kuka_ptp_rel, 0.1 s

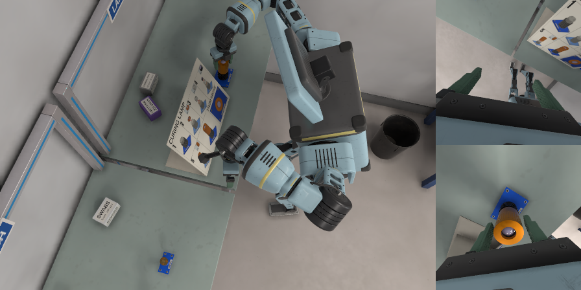R joints 123 73 -104 120 -89 85 108, 409 -356 109, 0 1 -100, -88 -48 -1, 64. L joints 8 140 39 104 140 -90 39, 392 272 398, 0 0 -100, 0 -100 0, 110. Torso joints 441. Base. Camera 428 682 1521, 0 -40 -92, -100 0 0

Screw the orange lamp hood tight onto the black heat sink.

R: PTP_REL {A1 -0.65, A2 0.18, A3 0.76, A4 0.14, A5 -0.18, A6 0.12, A7 -11.37}
